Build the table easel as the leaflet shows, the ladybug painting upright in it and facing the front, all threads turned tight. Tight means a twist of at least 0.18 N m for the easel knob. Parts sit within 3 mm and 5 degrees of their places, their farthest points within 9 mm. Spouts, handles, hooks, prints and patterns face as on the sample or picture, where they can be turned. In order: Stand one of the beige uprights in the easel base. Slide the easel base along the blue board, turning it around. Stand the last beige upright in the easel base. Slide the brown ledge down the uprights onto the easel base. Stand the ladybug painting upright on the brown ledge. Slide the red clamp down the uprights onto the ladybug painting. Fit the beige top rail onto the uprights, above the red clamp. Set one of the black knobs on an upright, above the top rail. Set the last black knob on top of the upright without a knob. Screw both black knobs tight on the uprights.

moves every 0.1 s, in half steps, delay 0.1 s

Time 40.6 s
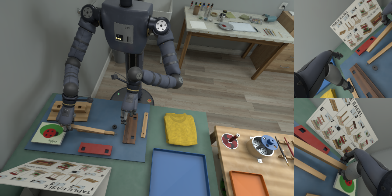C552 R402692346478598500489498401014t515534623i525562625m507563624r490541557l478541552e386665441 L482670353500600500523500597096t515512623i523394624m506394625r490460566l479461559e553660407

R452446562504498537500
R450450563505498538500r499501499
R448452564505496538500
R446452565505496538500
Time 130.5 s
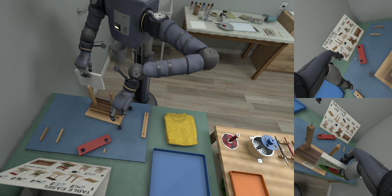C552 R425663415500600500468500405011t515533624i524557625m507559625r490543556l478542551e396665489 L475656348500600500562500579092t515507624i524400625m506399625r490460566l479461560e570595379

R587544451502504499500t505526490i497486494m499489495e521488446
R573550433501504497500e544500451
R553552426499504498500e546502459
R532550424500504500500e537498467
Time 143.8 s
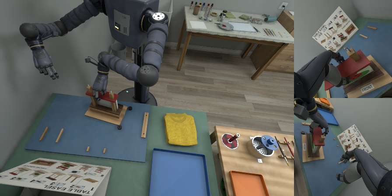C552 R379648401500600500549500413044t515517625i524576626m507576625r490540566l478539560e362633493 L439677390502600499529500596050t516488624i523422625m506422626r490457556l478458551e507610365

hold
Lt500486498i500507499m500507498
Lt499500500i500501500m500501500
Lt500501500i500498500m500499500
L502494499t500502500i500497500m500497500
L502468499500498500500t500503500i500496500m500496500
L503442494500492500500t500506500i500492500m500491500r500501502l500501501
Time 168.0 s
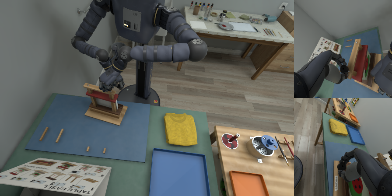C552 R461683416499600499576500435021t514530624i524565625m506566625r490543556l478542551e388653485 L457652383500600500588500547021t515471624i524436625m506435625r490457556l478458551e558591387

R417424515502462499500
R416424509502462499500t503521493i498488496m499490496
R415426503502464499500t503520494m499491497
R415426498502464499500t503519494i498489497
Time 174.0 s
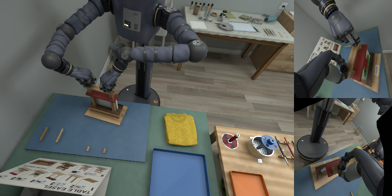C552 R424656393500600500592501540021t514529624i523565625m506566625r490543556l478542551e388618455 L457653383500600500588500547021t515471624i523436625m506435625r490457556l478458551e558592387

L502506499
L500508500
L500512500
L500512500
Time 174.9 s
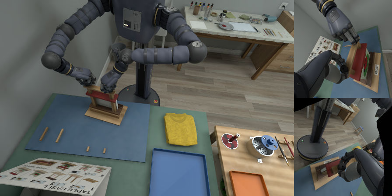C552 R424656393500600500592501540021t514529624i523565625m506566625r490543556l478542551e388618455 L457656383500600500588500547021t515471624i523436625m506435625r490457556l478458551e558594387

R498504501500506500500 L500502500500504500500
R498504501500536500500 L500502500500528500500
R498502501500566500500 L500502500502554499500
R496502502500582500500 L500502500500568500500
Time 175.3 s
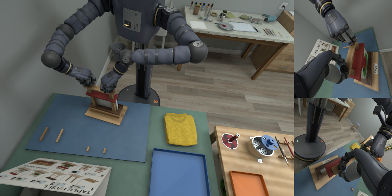C552 R424656393499600500597501524021t513530624i523565625m506566625r490543556l478542551e386619457 L457656383500600500594500535021t515471624i523436625m506435625r490457556l478458551e559593387

R496502502500584500500e449522566 L499502498500570500500e497490499
R496502502499584498500 L501500497500570500500e491514496
R496502502499592498500 L501500497500576500500e479550495
R496500502500600500500 L499502498501584502500t500482494i499507498
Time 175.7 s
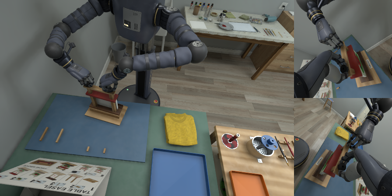C552 R423656393500600500593500463021t513530624i523565625m506566625r490543556l478542551e376624470 L458656383501600500599499484021t515471624i523436625m506435625r490457556l478458551e559594387

R499500503500604500500 L500500500501586502500
R498500501498602501500e490520533 L500500500500586500500
R496500502498602501500 L500500500498588501500
R496498502500606500500 L499500498498588501500t500481494i499509498m500511496
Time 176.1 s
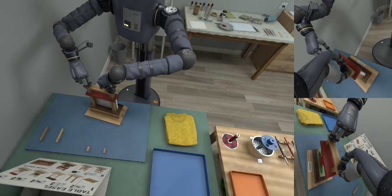C552 R423656393499600500543501410021t513530624i523565625m506566625r490543556l478542551e371626480 L457656383500600500571500429021t515471624i523435625m506435625r490457556l478458551e549603386

R498498501500606500500 L502500499499588498500e415498498
R498498501498604501500 L502500499499586498500e412488502
R498496501498572501500 L502498499500560500500
R497496499499530503500 Lt501483494i499507497
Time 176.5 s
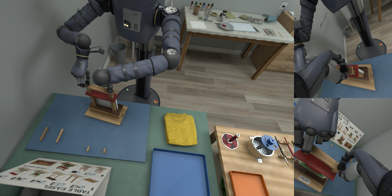C552 R423656394500600500471500404021t514530624i523565625m506566625r490543556l478542551e376631475 L457656383500600500516501401021t514471624i524436626m506434625r490457556l478458551e532603385

R500498500501506502500 Lt502484495m500511496
L503500501499500498500i499506498m500510496
Lt502481494i499507498m500511495
Lt503479493i499509498m500513495
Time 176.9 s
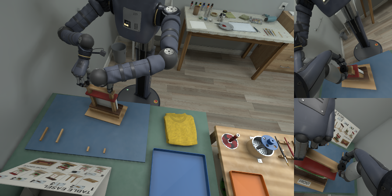C552 R423656394499600500464500407021t514529624i523565625m506566625r490543556l478542551e378631473 L457656383500600501511501401021t513471624i524436625m506434625r490457556l478458551e528603386

Rt503518495i499488496m500494498 L502498499498500501500t502482495i499508498m500511496
Rt501507498i499495498m500497499 Lt501492498i499503499m500505498
R498496501t500499500i500501500m500501500 Lt500501500i500499500m500499500
Rt500498500i499502500m500502500 Lt500502500i500498500m500498500
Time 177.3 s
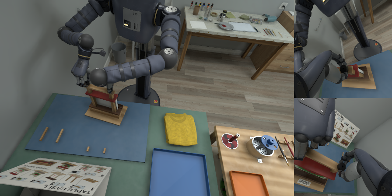C552 R423656394499600500464500407022t514529624i524566625m506566625r490543556l478542551e378631473 L457656383500600500510500401022t513471624i524435625m506434625r490457556l478458551e528603386

R497496499500496500500t500498500i499503500m500503500 L500498500500496500500t500503500i500497500m500497500e504492498
R498498501502462499500t500497500i499504500m500504500 L500498500500462500500t500504500i500496500m500496500e537496496
R500500500502418499500t500490500i500509500m500509500r500500503l500500502 L501500502500418500500t501509500i500491500m500491500r500502504l500501503
R500500500499394498500m500507500r500499504l500499503 L501500502500396500500i500492500m500493500e602498500
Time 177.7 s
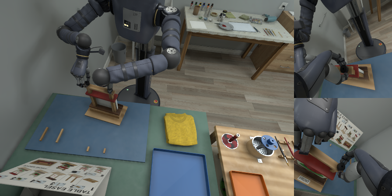C552 R422656394499600501483501402030t514525624i523570625m506570625r490543556l478542551e376631474 L457656383500600500529500404030t513475624i524431625m506429626r490457556l478458551e531602385

R501500502499390498500t501494500i501505500r500498507l501498506e465466528 L501500502500392500500r500502507l501502506
R501498502499398498500l500499503e468444508 L499498503501398502500t501503500r500500504e587478510
R499498498499408498500r500500504 L499500503501408502500i500499500r500500504l500500503e568464509
R496498497499414498500r500500502l500500502 L498498501499416503500l500500502
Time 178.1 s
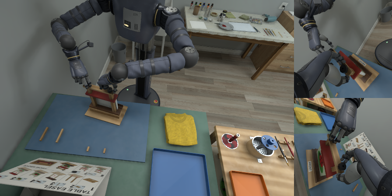C552 R422656394498600501555501417044t515518624i524577625m506576625r490541563l478540556e369623480 L458656383501600500587500451043t514482624i524424625m506423626r490459562l479461557e551600386

R500500500501422497500r500500502l500500502 L498500501498424501500r500500502e533458507
R502500499501430497500 L499500503501430502500
R501498497499432498500r500500502l500500502 L499500503503432501500r500501502l501500501
R500500500500430500500 L499502503502430499500e503502501
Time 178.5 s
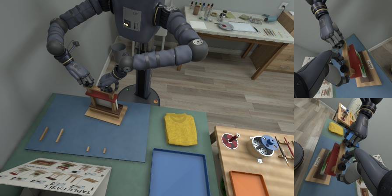C552 R422656394500600501591500459044t515518624i524577625m506576625r490541565l478540558e372620474 L457656383500600500600500504044t515483624i524424625m506423626r490459565l478461558e559591387

R500500500500426500500 L498500501500426500500e499538498
R500500500500422500500l501499501 L498500501500422500500
R499498498500412500500e553470433 L497498499498412501500e469576496
R500502500500400500500 L497498499498400501500
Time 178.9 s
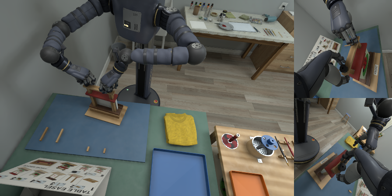C552 R422656394500600500599500514044t515518624i524577625m506576625r490541566l479539560e379618463 L457656384500600500583500555044t515483624i524424625m506423626r490460566l479461559e558595387

R499500498500424500500 L499500498500420500500
R502500499500464500500 L497498499498464501500
hold
R499500503
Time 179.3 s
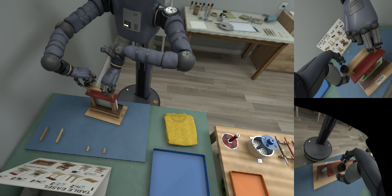C552 R422656393501600500583499555044t515518624i524577625m506576625r490541566l479539560e389614452 L457656383499600500551501586044t515483624i524424625m506423626r490460566l479461559e549605386

L501500502501500497500
hold
L500500500500500500500
R499502498 L500500500
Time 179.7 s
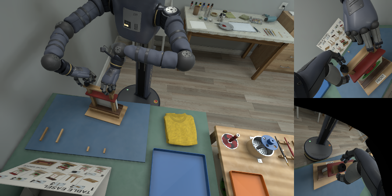C552 R422656394500600500584500555044t515518624i524577625m506576625r490541566l479539560e389614452 L457656384500600500551500586044t515483624i524424625m506423626r490460566l479461559e549605386

hold
hold
Rt500501500i500498500m500499500 Lt500499500i500501500m500502500
Rt500510500i500490500m500490500 Lt500490500i500510500m500511500
Rt500512500i500488500m500488500 Lt500488500i500512500m500512500
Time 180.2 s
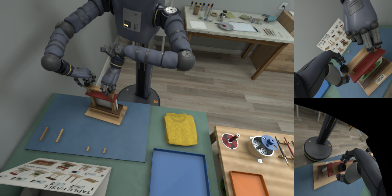C552 R422656393500600500584500555044t515518624i524576625m506576625r490541566l479539560e389614452 L457656384500600500551501586044t515483624i524424625m506424625r490460566l479461559e549605386

Rt500511500i500489500m500489500 Lt500489500i500511500m500507500
Rt500506499i499497499m500498499r500500499l500500499 Lt500497500m500505499
Rt502517494i499494497m500493496r500500497l500500498 Lt501494498i499504499m500505498
Rt503530488i498488495m500487493l500500497 Lt502479493i498510496m499512495r500500497l500500498
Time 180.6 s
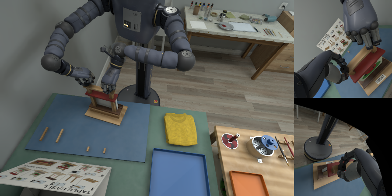C552 R422656393500600500584500555023t515527625i524565625m506566626r490541566l479539560e389614452 L457656384500600500551500586024t515473625i524435626m506433626r490460566l479461559e549605386

Rt503530487i498486495m500485493r500500497l501500497 Lt504467486i497515494m499517492
R500498500501502502500t502522492i498488497m500486495r500500497 Lm499516493l500500497
R501498502499532503500l501501498 L501498502500532500500t503468487i498516495m500517493r500500497
R503500501498574501500t501521492r500500497l500500498 L503500501502576499500l501499498
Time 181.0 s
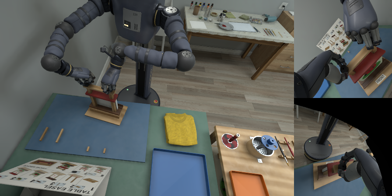C552 R422656393500600501584500554020t516531623i524564624m506567625r490540563l479539556e390614452 L457656383500600500551500586020t515471623i523436625m506435625r491460563l479460557e549605386

R501500502499594498500t502523492l500500498e433524570 L502500499500594500500t502471489i498515495m500516494r500500497l501499498e560476511
R499498503499592498500t502524491r499500497l500500498 L500500500500592500500t501475491i498512496m499514495r500500497l500499498e537448505
R498498501500586500500t503525490i498488496m499485494l500501498 L502500499500586500500t500480494i498510497m499511496l500500498e521436500
R500498500500582500500t503524491i498489496m499486494r500501497l500501498 L503500496501578502500t500483494i498508497m500510496r499499497l500500498
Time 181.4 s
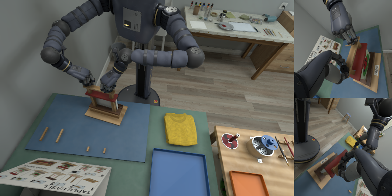C552 R423656393499600500600501499020t515530624i524564625m507566625r490540560l479539554e378618465 L457656384501600500591499542020t516471624i524437625m506435625r491460560l479459554e559599387

R500500500499576498500t503522492i499490497m499486495r500501498 L503500496501574502500t500485496i498507498m500509497l500499498
R501498502497574499500m499487495l500501499 L504500498501574502500t499486496i499507498m500508497e486508496
R501498502498578501500t502521493r500501499 L504500498500576500500r500499499l500499499
R501498502500582500500l500501499e483506532 L501500497500580500500t499484495i499508497m500510496r500499499
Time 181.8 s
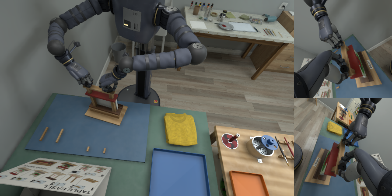C552 R423656393500600500583500445020t515530623i524564625m506567625r490541557l479541552e370619476 L457656383500600500599500487021t516472624i524436625m506435625r490459557l478459552e559595387

R500498500500584500500t502520493i498491497r500501499 L500500500500584500500t499482495i498509497l500500499
R500500500500590500500 L502500499500590500500t500481494i498510497m499512495r500499499e433518490
R500500500498596501500t502519493m500488495r499501499 L502500499500594500500t500479493i498511497r500498499
R500498500498602501500 L502500499500600500500t501479493m499513495
